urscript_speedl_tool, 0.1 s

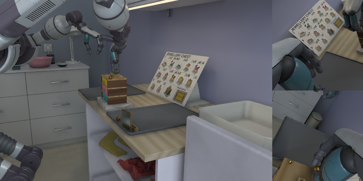R -113 203 1354, 3 100 3, -17 -3 99, 6, tips 21 46 152, 33 74 154, 8 71 154. L -273 118 1597, 5 100 0, -100 5 8, 28, tips 22 -34 153, 34 -83 155, 9 -82 154. Base. Camera 388, 0 23 97, 100 0 0

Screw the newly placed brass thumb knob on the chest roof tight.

speedl(in_tool([0.004, -0.001, -0.001, 0.03, -0.04, 0.82]), a=5) # right
rq_move(255) # right
set_thumb([0.000, 0.000, 0.000]) # right
set_index([0.000, 0.000, 0.000]) # right
set_middle([0.000, 0.000, 0.000]) # right
speedl(in_tool([0.000, 0.000, 0.000, 0.00, 0.00, 0.00]), a=5) # left
rq_move(194) # left
set_thumb([0.000, 0.000, 0.000]) # left
set_index([0.000, 0.000, 0.000]) # left
set_middle([0.000, 0.000, 0.000]) # left
set_base([0.000, 0.000, 0.00])
